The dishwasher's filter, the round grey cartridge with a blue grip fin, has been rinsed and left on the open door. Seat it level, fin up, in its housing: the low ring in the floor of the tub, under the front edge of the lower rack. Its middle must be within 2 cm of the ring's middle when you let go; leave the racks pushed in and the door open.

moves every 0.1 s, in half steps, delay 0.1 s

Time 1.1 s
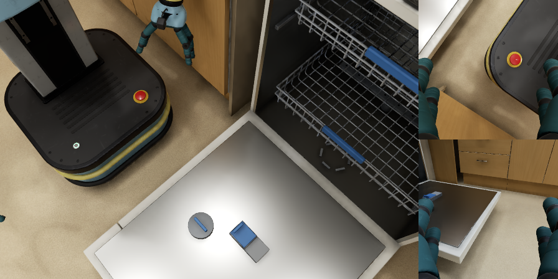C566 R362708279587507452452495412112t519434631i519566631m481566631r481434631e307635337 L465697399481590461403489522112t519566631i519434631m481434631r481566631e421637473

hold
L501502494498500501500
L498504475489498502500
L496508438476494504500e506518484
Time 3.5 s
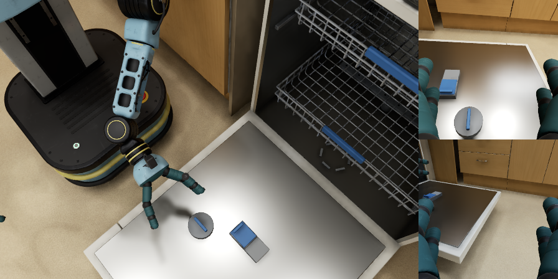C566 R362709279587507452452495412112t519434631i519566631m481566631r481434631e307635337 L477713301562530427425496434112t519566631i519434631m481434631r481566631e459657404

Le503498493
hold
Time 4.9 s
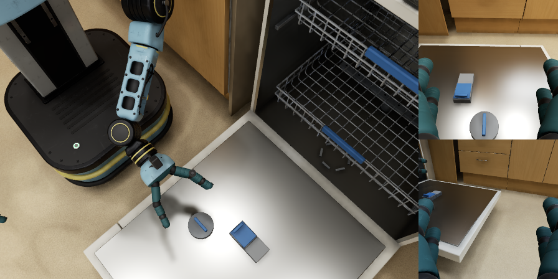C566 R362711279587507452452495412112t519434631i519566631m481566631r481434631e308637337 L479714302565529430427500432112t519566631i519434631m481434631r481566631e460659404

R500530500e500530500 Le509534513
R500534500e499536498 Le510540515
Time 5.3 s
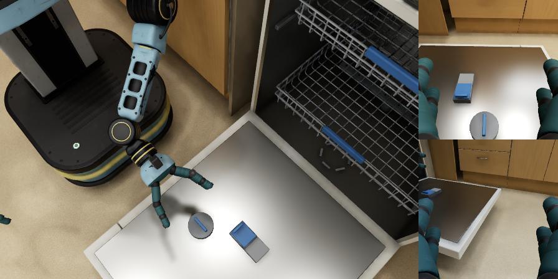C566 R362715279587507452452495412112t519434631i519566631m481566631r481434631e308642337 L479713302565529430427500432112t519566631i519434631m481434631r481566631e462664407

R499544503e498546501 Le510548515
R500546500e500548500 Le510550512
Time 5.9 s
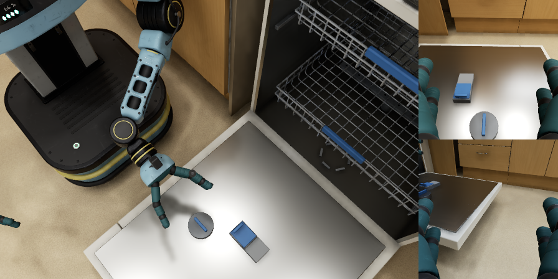C566 R362727279587507452452495412112t519434631i519566631m481566631r481434631e308654337 L479713301565529430427500432112t519566631i519434631m481434631r481566631e464677411

R500558500e503558498 L498498501e507554507
R501558502e504558500 Le508554505
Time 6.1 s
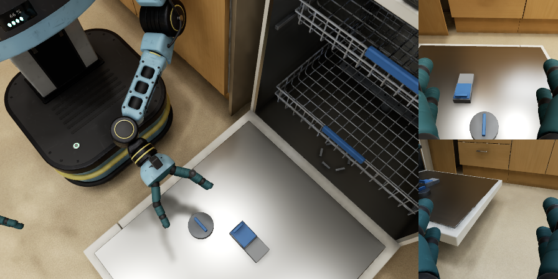C566 R362732279587507452452495412112t519434631i519566631m481566631r481434631e308659337 L479713302565529430427500432112t519566631i519434631m481434631r481566631e465681412

R501558502e504560500 Le507554503
R501558502e504560500 Le506552501
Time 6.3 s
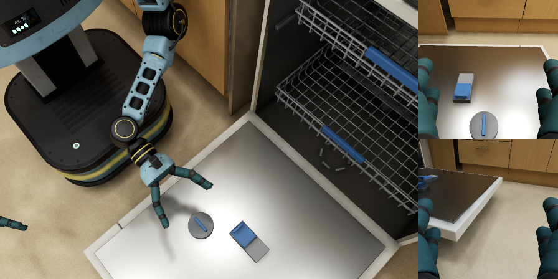C566 R362737279587507452452495412112t519434631i519566631m481566631r481434631e308664337 L479713302565529430427500432112t519566631i519434631m481434631r481566631e466686412

R500556500e502556499 Le506552501
R500554500e500554500 Le506552498
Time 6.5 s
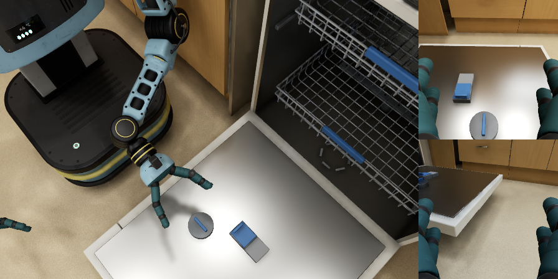C566 R362742279587507452452495412112t519434631i519566631m481566631r481434631e309669337 L479713302565529430427500432112t519566631i519434631m481434631r481566631e467690413

R500552500e500554500 Le505552497
R500552500e500552500 Le506552494
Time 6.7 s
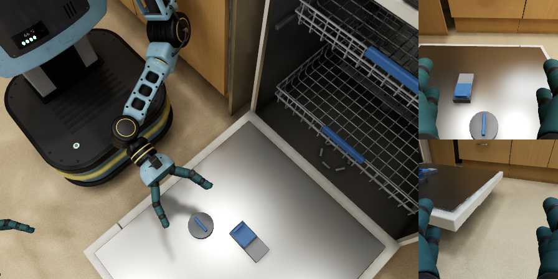C566 R362748279587507452452495412112t519434631i519566631m481566631r481434631e309676337 L479713302565529430427500432112t519566631i519434631m481434631r481566631e467697413

R499552503e500554500 Le506552494
R499552503e498554501 Le505552492
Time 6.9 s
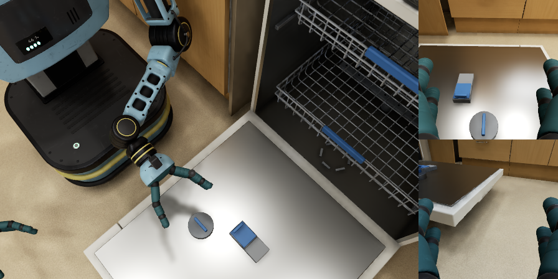C566 R362751279587507452452495412112t519434631i519566631m481566631r481434631e309678337 L479713302565529430427500432112t519566631i519434631m481434631r481566631e468699413

R500550500e498552501 Le503552491
R500548500e497550499 L500500500e503552491
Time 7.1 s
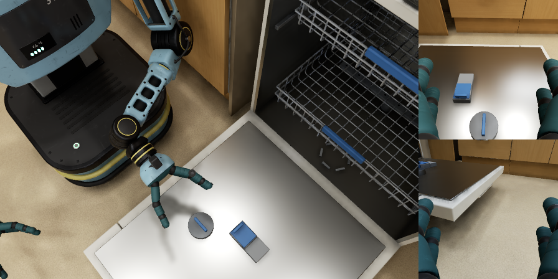C566 R362756279587507452452495412112t519434631i519566631m481566631r481434631e309682337 L479713302565529430427500432112t519566631i519434631m481434631r481566631e468703412

R500546500e496548500 Le504550488
R500544500e493546500 Le504550488
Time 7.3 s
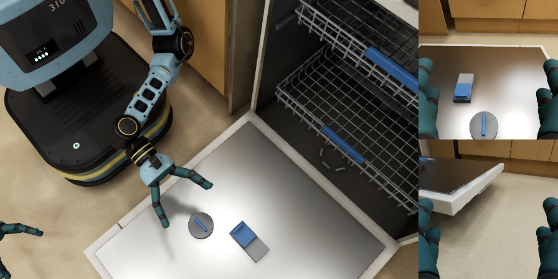C566 R362761279587507452452495412112t519434631i519566631m481566631r481434631e308688337 L479713302565529430427500432112t519566631i519434631m481434631r481566631e469709411

R500540500e494542502 Le504546488
R500536500e496538500 Le502538489
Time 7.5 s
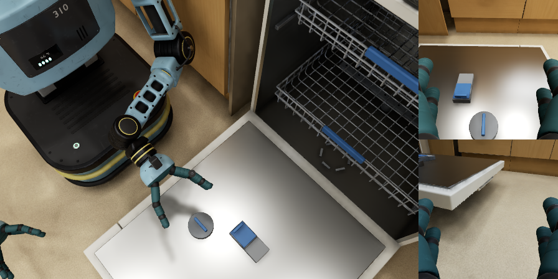C566 R362764279587507452452495412112t519434631i519566631m481566631r481434631e308690337 L479713301565529430427500432112t519566631i519434631m481434631r481566631e469711411

R500530500e498534501 Le501532490
R501526502e500528500 Le499526491
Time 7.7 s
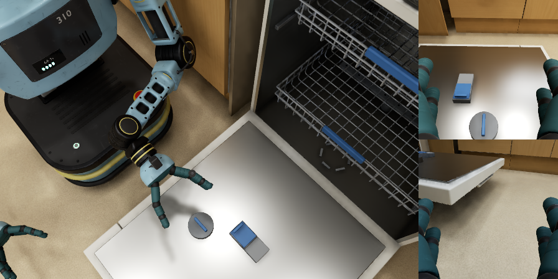C566 R362767279587507452452495412112t519434631i519566631m481566631r481434631e307694337 L479713301565529430427500432112t519566631i519434631m481434631r481566631e469715410

R501524502e500526500 Le500522493
R500520500e502520499 L500502500
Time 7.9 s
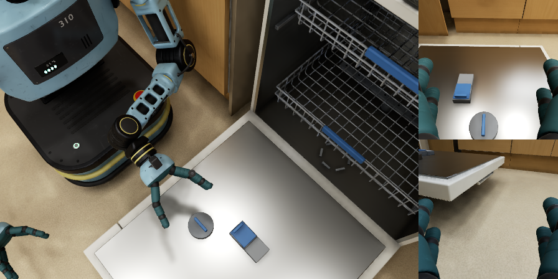C566 R362769279587507452452495412112t519434631i519566631m481566631r481434631e307696337 L479713302565529430427500432112t519566631i519434631m481434631r481566631e469717409

R500516500e502516499
R500510500e500512500
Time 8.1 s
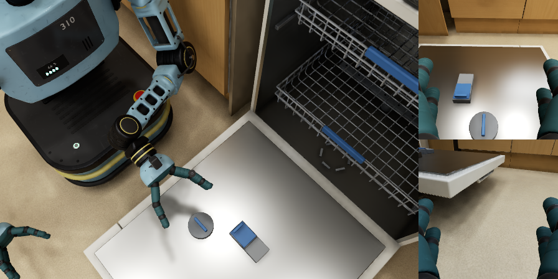C566 R362771279587507452452495412112t519434631i519566631m481566631r481434631e307698337 L479713301565529430427500432112t519566631i519434631m481434631r481566631e469719408

hold
hold
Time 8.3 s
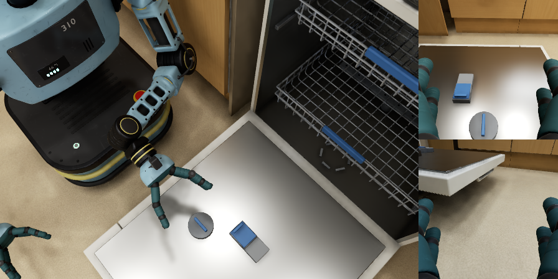C566 R362772279587507452452495412112t519434631i519566631m481566631r481434631e307699337 L479713301565529430427500432112t519566631i519434631m481434631r481566631e469720408

hold
hold
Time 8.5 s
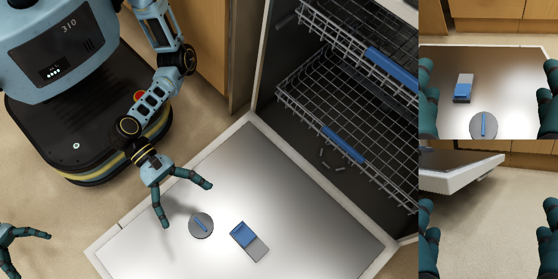C566 R362773279587507452452495412112t519434631i519566631m481566631r481434631e307699337 L479713301565529430427500432112t519566631i519434631m481434631r481566631e469720408

Le514492496
Le531484492
L501502502t500494500i500506500m500506500r500494500e540480491
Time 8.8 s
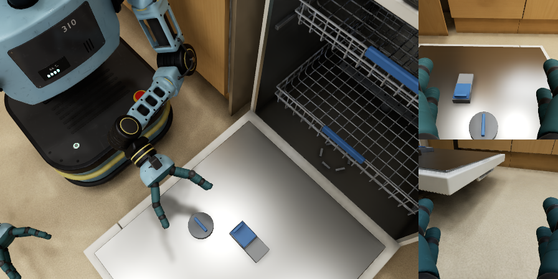C566 R362773279587507452452495412112t519434631i519566631m481566631r481434631e307699337 L479713301565529430427500432112t519566631i519434631m481434631r481566631e470720408

L502516503t500488500i500512500m500512500r500488500e522490500
L502532503499500498500t500488500i500512500m500512500r500488500
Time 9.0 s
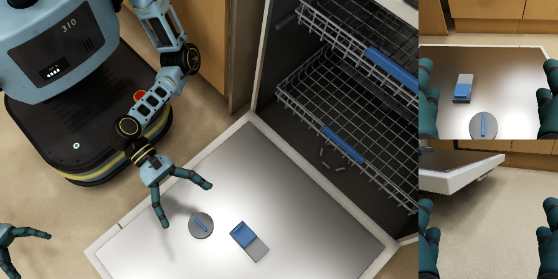C566 R362773279587507452452495412112t519434631i519566631m481566631r481434631e307699337 L479713301566529430427500432112t519565631i519435631m481435631r481565631e473719407

L502548503t500489500i500511500m500511500r500489500
L502556503496500498500t500489500i500511500m500511500r500489500
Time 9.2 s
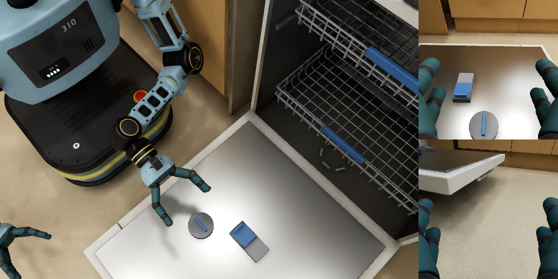C566 R362773279587507452452495412112t519434631i519566631m481566631r481434631e308699337 L480715302566529430427500432096t519556631i519443631m481443631r481557631e474718408

L502562503496502498500t500489500i500511500m500511500r500489500
L502562503496502498500t500489500i500511500m500511500r500489500
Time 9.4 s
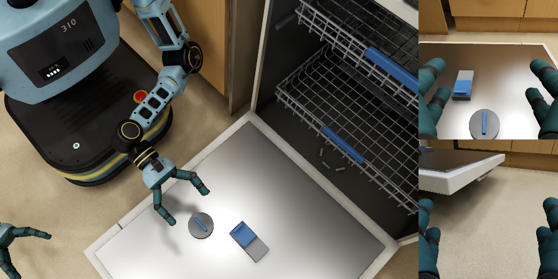C566 R362773279587507452452495412112t519434631i519566631m481566631r481434631e308699337 L480720302566528430427500431085t519550631i519449631m481449631r481551631e473719409

L504562502495502496500t500489500i500511500m500511500r500489500
L504562502t500489500i500511500m500511500r500489500
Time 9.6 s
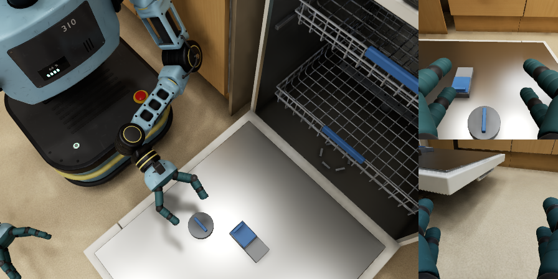C566 R362773279587507452452495412112t519434631i519566631m481566631r481434631e308699337 L480725302566526429427500432072t519543631i519455631m481455631r481545631e473719411

L502564503498500497500t500489500i500511500m500511500r500489500
L502562503498500497500t500488500i500512500m500512500r500488500e498502504
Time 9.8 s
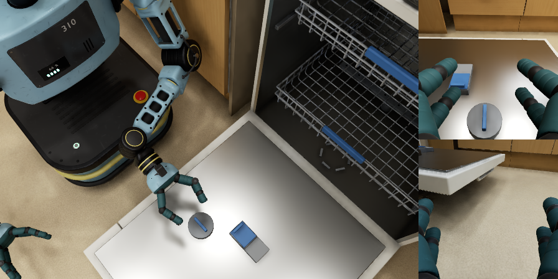C566 R362773279587507452452495412112t519434631i519566631m481566631r481434631e308699337 L480732302566524429427500432056t519535631i519463631m481463631r481537632e472720412

L502562503496500498500t500488500i500512500m500512500r500488500
L504562502496502498500t500487500i500512500m500512500r500488500
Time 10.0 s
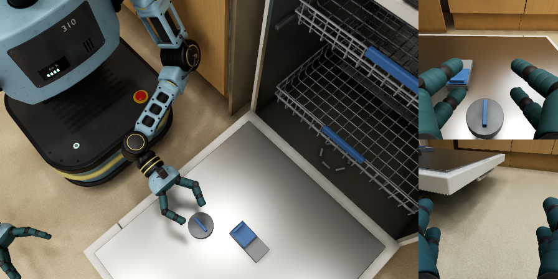C566 R362773279587507452452495412112t519434631i519566631m481566631r481434631e308699337 L480737302566523429427500432043t519528632i519469632m481469632r481531632e472720412

L504562502496502498500t500492500i500513500m500513500r500487500
L504560502498502497500t500494499i500506499m500506499r500494499
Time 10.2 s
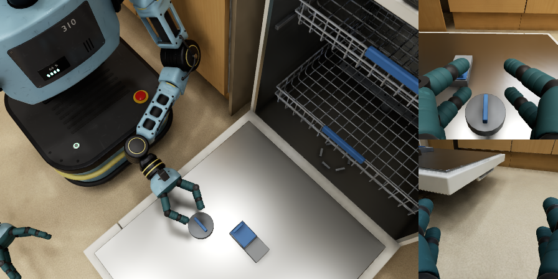C566 R362773279587507452452495412112t519434631i519566631m481566631r481434631e308699337 L481741302566522428426500432032t519522632i519474632m481474632r481526632e472720413

L502554503496500498500t500496499i500506499m500506499r500494499
L502546503i500504499m500504499r500496499
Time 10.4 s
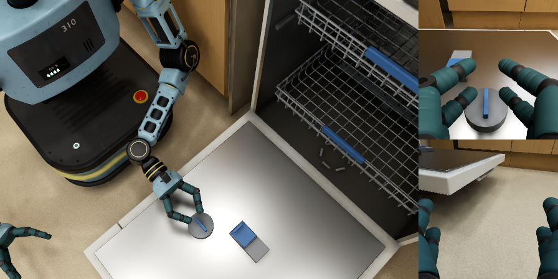C566 R362773279587507452452495412112t519434631i519566631m481566631r481434631e308699337 L481747302566521428426500433020t519517631i519481631m481481631r481519631e470721412

L502538503t500492497i500512496m500512496r500488496
L504532502t500498500i500504499m500504499r500496499
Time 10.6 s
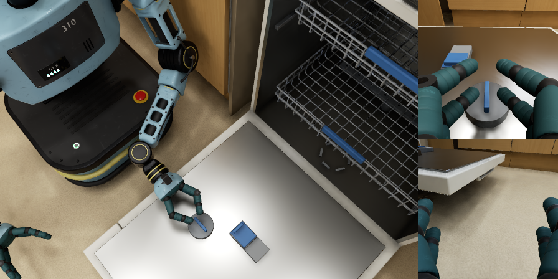C566 R362773279587507452452495412112t519434631i519566631m481566631r481434631e308699337 L481751302566519428426500433016t519515631i519483631m481483631r481517631e469721412

L504530502t500493498i500512496m500512496r500488496
L504526502t500501501i500501501m500501501r500499501
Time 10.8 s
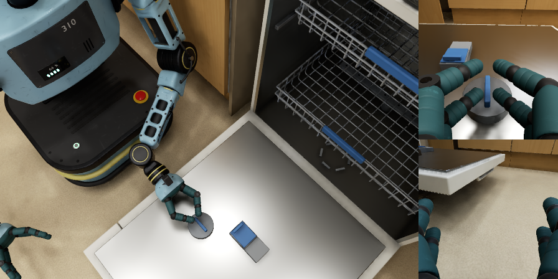C566 R362773279587507452452495412112t519434631i519566631m481566631r481434631e308699337 L481753303566519428426500432007t519512629i519488629m481488629r481512629e469721412

L501518502t500503501i500496502m500496502r500504502
Lt500505502m500494503r500506503
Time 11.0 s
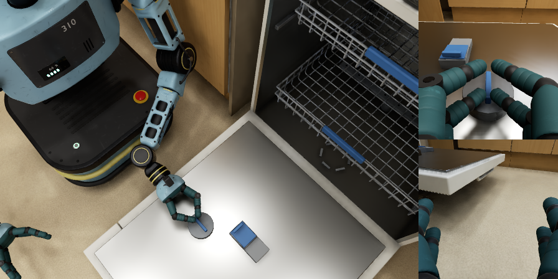C566 R362773279587507452452495412112t519434631i519566631m481566631r481434631e308699337 L482756303566519428426500432003t519511629i519491629m481489629r481511630e468721411

Lr500505502
Lt500496501i500503501m500503501r500497501
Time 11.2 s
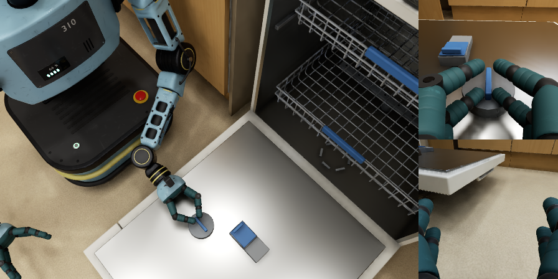C566 R362773279587507452452495412112t519434631i519566631m481566631r481434631e308700337 L482757303566520428426500433010t519514631i519487630m481487631r481513631e468721411

Lm500505500r500494500
Lt500495500m500506499
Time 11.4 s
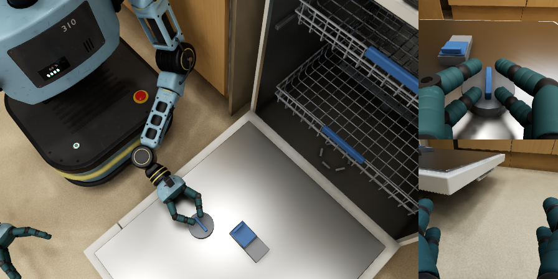C566 R362773279587507452452495412112t519434631i519566631m481566631r481434631e308700337 L482757303566520428426500433010t519513631i519487631m481486632r481514632e468721411

Lt500494500i500505500m500506500r500493500
Lt500494500i500505500m500501500r500499500
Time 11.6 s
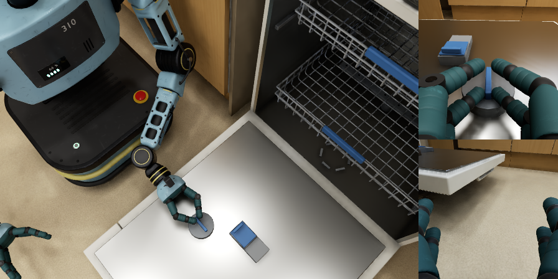C566 R362773279587507452452495412112t519434631i519566631m481566631r481434631e308700337 L482757303566520428426500433004t519510631i519490631m481489631r481511632e468721411

Li500505500r500499499
Lt500497498i500505497m500508496r500492496
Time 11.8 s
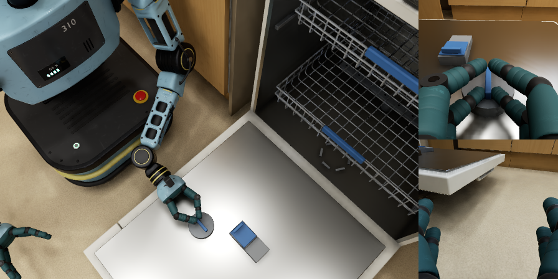C566 R362773279587507452452495412112t519434631i519566631m481566631r481434631e308700337 L482757303566520428426500433000t519507632i519492631m481489632r481511632e468721411

Lt500496497i500508496m500511495r500488495
Lt500498498i500504497m500507497r500492497
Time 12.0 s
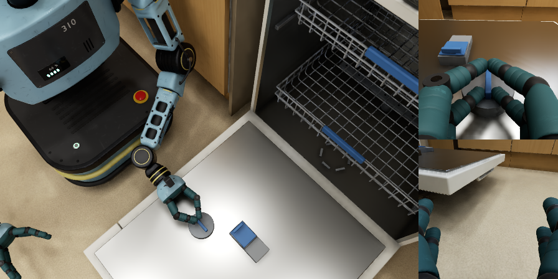C566 R362773279587507452452495412112t519434631i519566631m481566631r481434631e308700337 L482757303566520428426500433000t519506632i519492632m481489632r481511632e468721411

hold
hold
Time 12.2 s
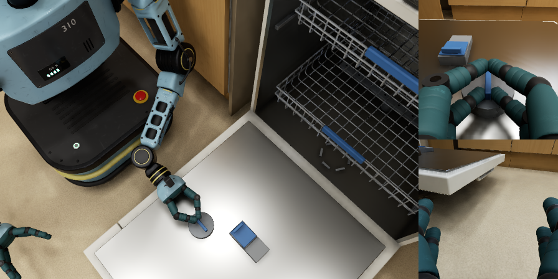C566 R362773279587507452452495412112t519434631i519566631m481566631r481434631e308700337 L482757303566520428426500433000t519506631i519493630m481490631r481510631e468721411

L506478501499498498500e513498501
L510458505499496498500e516496506
L524438511499490498500e518496510
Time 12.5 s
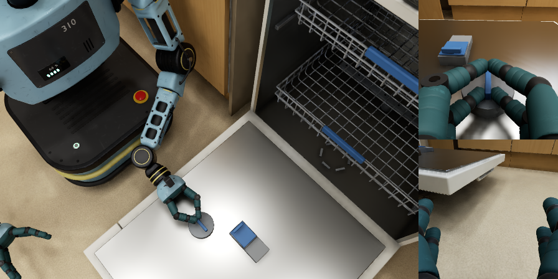C566 R362773279587507452452495412112t519434631i519566631m481566631r481434631e308700337 L482756303566520428426500432000t519506631i519493630m481490631r481510631e469721411

L538434518499482498500e514498510
L558444527499470498500e508498505
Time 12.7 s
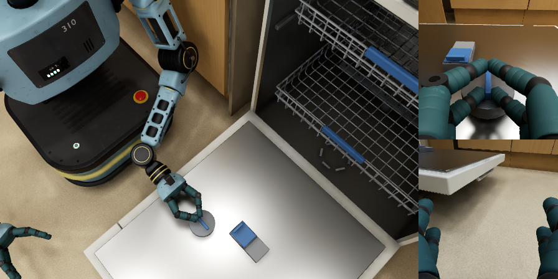C566 R362773279587507452452495412112t519434631i519566631m481566631r481434631e308699337 L483751303568519429428500431000t519506631i519493630m481490631r481510631e470721412

L578464535500462496500
L591482541500456496500
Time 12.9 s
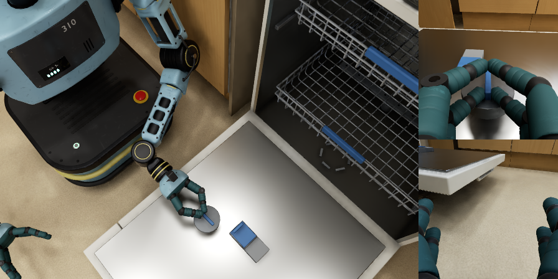C566 R362773279587507452452495412112t519434631i519566631m481566631r481434631e307700337 L489745306574519436434500424000t519506631i519493630m481490631r481510631e471721413

L596494545498452497500
L599498546498450497500t500499499i500503499
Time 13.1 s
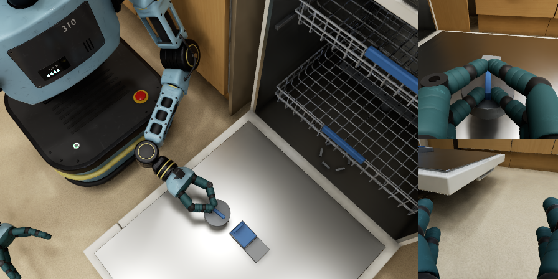C566 R362773279587507452452495412112t519434631i519566631m481566631r481434631e308700337 L497744310582518445444501417000t519506631i519493630m481490631r481510631e471721412

L599500546498450497500e499494472
L598498544498452494500e503490467
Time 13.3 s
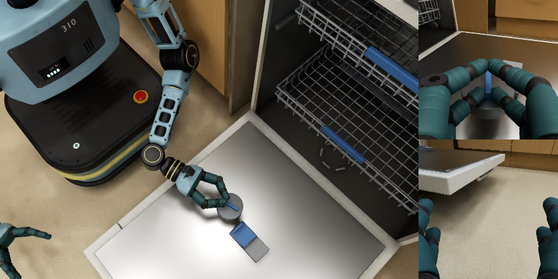C566 R362773279587507452452495412112t519434631i519566631m481566631r481434631e308700337 L503744313587517454453501412000t519506631i519493630m481490631r481510631e471721411

L595498543500454496500t500498500e506488465
L585498540498456497500t500498500e503486465
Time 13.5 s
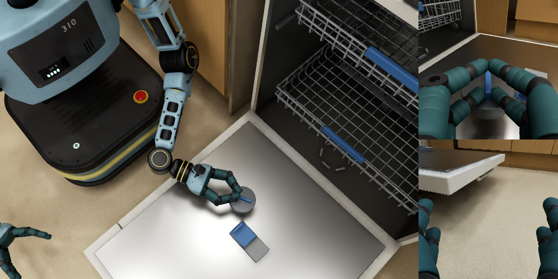C566 R362773279587507452452495412112t519434631i519566631m481566631r481434631e307700337 L512744317593516467466501406000t519506630i519493630m481490631r481510631e471720409

L574500533498462497500
L557500525498470497500t500498499
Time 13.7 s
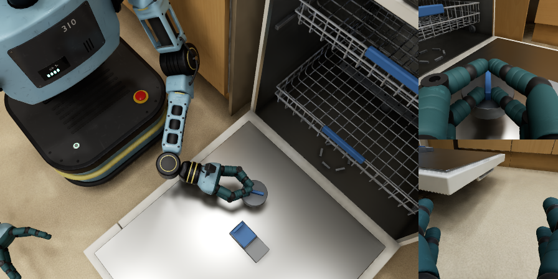C566 R362773279587507452452495412112t519434631i519566631m481566631r481434631e308700337 L519744320597515479478501402000t519506631i519493630m481490631r481510631e472719406

L541498519499480498500
L525498513500488500500
